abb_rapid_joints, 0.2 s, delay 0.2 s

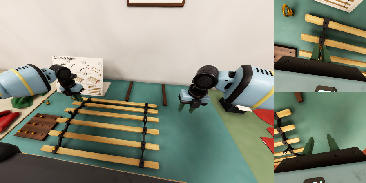R joints 115 43 -96 105 91 -85 61, 486 -202 157, 0 0 -100, 1 -100 0, 44. L joints 108 64 -97 85 90 -79 23, 517 449 103, 0 -2 -100, 3 -100 2, 11. Torso joints 446. Base. Head 8 44. Camera 173 11 563, 71 10 -69, 14 -99 0
T_ROB_R: MoveAbsJ [114.8,43.0,-96.4,104.7,91.1,-85.1,61.2], vmax, fine, tool0;
T_ROB_R: g_MoveTo 44.5;
T_ROB_L: MoveAbsJ [108.5,63.5,-97.3,85.2,90.3,-79.1,23.5], vmax, fine, tool0;
T_ROB_L: g_MoveTo 11.1;
Set_torso [445.7];
Set_base [0.0,0.0,0.0];
Set_head [8.0,43.9];

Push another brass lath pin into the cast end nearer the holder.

T_ROB_R: MoveAbsJ [114.8,43.0,-96.4,104.7,91.1,-85.0,61.2], vmax, fine, tool0;
T_ROB_L: MoveAbsJ [107.9,62.7,-97.3,84.7,90.0,-78.3,23.9], vmax, fine, tool0;
T_ROB_L: g_MoveTo 0.1;
Set_head [8.2,43.9];
